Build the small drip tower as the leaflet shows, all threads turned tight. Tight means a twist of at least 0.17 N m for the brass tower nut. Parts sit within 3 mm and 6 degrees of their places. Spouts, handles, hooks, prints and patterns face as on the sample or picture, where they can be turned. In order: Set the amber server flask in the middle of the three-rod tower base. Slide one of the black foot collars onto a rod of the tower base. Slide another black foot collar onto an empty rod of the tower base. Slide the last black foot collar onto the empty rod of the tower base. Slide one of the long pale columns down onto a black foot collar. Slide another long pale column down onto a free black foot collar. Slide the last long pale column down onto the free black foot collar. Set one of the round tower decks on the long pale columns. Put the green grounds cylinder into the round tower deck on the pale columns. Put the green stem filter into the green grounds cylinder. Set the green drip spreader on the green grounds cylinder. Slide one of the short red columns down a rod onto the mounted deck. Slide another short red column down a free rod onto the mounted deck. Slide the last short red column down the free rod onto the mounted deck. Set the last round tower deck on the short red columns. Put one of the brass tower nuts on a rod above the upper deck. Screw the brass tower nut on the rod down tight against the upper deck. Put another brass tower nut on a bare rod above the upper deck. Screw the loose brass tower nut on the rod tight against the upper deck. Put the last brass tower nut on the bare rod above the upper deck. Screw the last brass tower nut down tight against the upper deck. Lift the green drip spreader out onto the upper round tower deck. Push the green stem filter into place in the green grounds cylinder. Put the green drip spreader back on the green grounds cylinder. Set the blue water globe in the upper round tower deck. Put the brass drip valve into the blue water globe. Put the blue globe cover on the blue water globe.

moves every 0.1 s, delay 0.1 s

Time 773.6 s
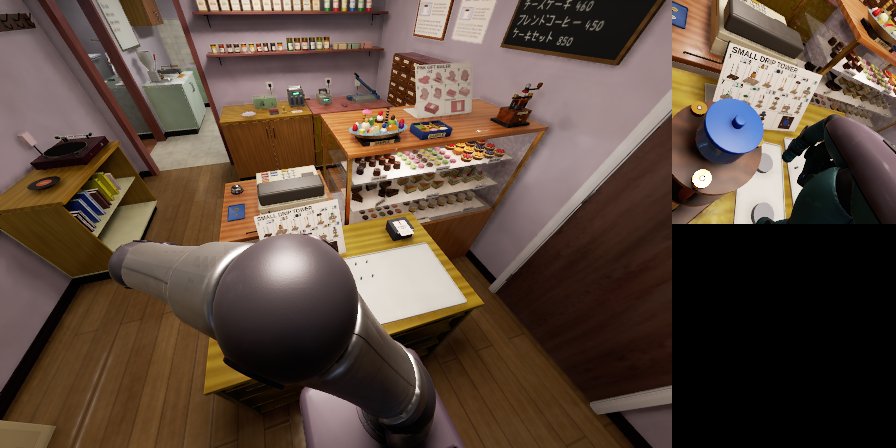C545 R428629333502600502527497596039t515510624i515584625m506543574r490540566l478539560e495540269

done
